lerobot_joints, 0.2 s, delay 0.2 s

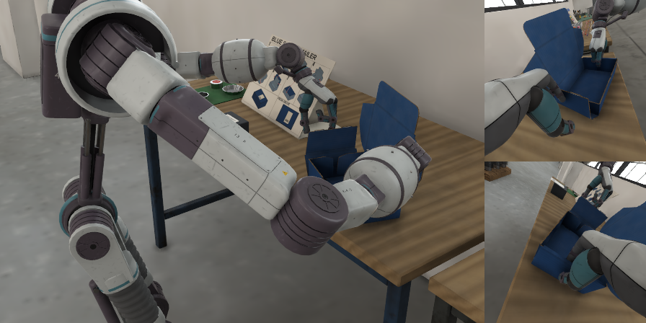R joints 57 42 -61 85 95 -61 -62, 657 -141 850, 1 6 -100, 4 100 6, 0, tips 22 44 152, 25 69 153, 9 56 76. L joints 42 47 -36 98 78 -62 -13, 653 199 940, -13 -22 -97, -71 70 -6, 34, tips 21 -20 153, 21 -95 154, 9 -54 93. Torso joints 556. Base. Camera -107 -1374 1741, 27 84 -47, 95 -31 -2
{"right_j1.pos": 56.6, "right_j2.pos": 41.9, "right_j3.pos": -61.5, "right_j4.pos": 85.2, "right_j5.pos": 94.6, "right_j6.pos": -60.7, "right_j7.pos": -61.9, "right_grip.pos": 0, "right_thumb_x.pos": 21.6, "right_thumb_y.pos": 43.6, "right_thumb_z.pos": 152.5, "right_index_x.pos": 24.7, "right_index_y.pos": 69.0, "right_index_z.pos": 153.2, "right_middle_x.pos": 9.2, "right_middle_y.pos": 56.3, "right_middle_z.pos": 76.1, "left_j1.pos": 42.1, "left_j2.pos": 46.5, "left_j3.pos": -36.1, "left_j4.pos": 98.5, "left_j5.pos": 78.1, "left_j6.pos": -62.5, "left_j7.pos": -13.2, "left_grip.pos": 28, "left_thumb_x.pos": 21.0, "left_thumb_y.pos": -20.3, "left_thumb_z.pos": 152.8, "left_index_x.pos": 21.4, "left_index_y.pos": -94.9, "left_index_z.pos": 154.4, "left_middle_x.pos": 8.6, "left_middle_y.pos": -54.2, "left_middle_z.pos": 92.7, "t1.pos": 556.2, "forward.pos": 0.0, "left.pos": 0.0, "turn_left.pos": 0.0}

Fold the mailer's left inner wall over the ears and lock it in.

{"right_j1.pos": 56.4, "right_j2.pos": 41.6, "right_j3.pos": -61.4, "right_j4.pos": 84.2, "right_j5.pos": 95.1, "right_j6.pos": -60.9, "right_j7.pos": -62.6, "right_grip.pos": 0, "right_thumb_x.pos": 22.7, "right_thumb_y.pos": 53.4, "right_thumb_z.pos": 149.5, "right_index_x.pos": 25.3, "right_index_y.pos": 63.2, "right_index_z.pos": 151.3, "right_middle_x.pos": 9.1, "right_middle_y.pos": 55.4, "right_middle_z.pos": 78.6, "left_j1.pos": 44.3, "left_j2.pos": 42.5, "left_j3.pos": -37.5, "left_j4.pos": 95.8, "left_j5.pos": 83.3, "left_j6.pos": -63.9, "left_j7.pos": -29.8, "left_grip.pos": 29, "left_thumb_x.pos": 20.9, "left_thumb_y.pos": -20.3, "left_thumb_z.pos": 152.8, "left_index_x.pos": 21.7, "left_index_y.pos": -95.7, "left_index_z.pos": 154.5, "left_middle_x.pos": 8.6, "left_middle_y.pos": -54.9, "left_middle_z.pos": 92.8, "t1.pos": 555.5, "forward.pos": 0.1, "left.pos": 0.0, "turn_left.pos": 0.0}
